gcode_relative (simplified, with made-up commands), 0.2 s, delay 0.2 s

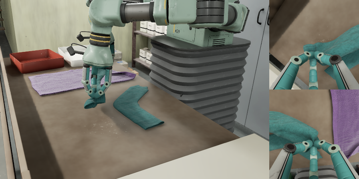R 478 -35 130, 0 0 -100, -63 -78 0, 2, tips 0 -12 146, 7 3 147, -7 3 147. L 613 242 129, 15 1 -99, -22 -97 -5, 0, tips 0 8 147, 4 -2 147, -6 -7 147. Base. Camera 848 959 440, -43 -82 -37, -89 46 2

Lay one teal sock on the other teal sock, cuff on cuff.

T1 G91 G1 X-26.8 Y6.7 Z-25.9 A0.1 B0.0 C2.3 S12.4
T2 G91 G1 X-29.8 Y8.9 Z-25.4 A-0.2 B2.6 C2.7 S16.2
